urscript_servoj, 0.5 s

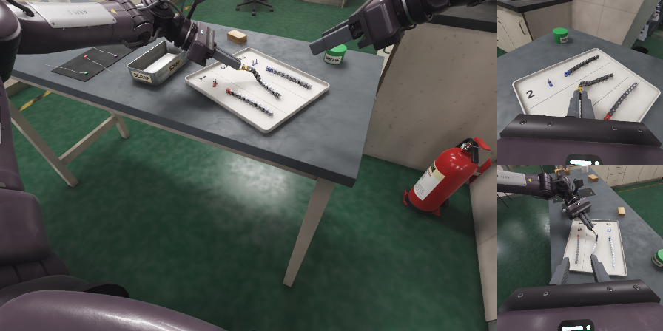R joints 97 16 -63 66 -71 18 -111, 598 103 1005, 14 78 -61, 98 -17 0, 40. L joints -61 132 29 61 16 59 -77, 688 326 871, 39 -73 -56, -88 -47 1, 3. Torso joints 501. Camera 127 34 1208, 59 27 -76, 41 -91 0
servoj([1.6982, 0.2747, -1.1007, 1.1546, -1.2447, 0.3083, -1.9361]) # right
rq_move(161) # right
servoj([-1.0572, 2.2992, 0.5086, 1.0579, 0.2786, 1.0252, -1.3455]) # left
rq_move(249) # left
set_torso([0.501])

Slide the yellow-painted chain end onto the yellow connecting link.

servoj([-1.0741, 2.2880, 0.4837, 1.0982, 0.2604, 0.8902, -1.3380]) # left
rq_move(255) # left
